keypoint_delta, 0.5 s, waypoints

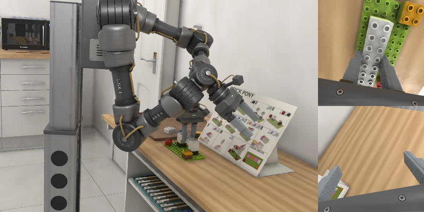R 308 314 1123, 76 63 -17, -36 19 -91, 110. L 162 504 1531, 0 100 0, -90 0 -45, 30. Base. Camera 566, 2 24 97, 100 -7 0

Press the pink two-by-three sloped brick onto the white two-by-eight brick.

R500500500 L500495500486501493512501506
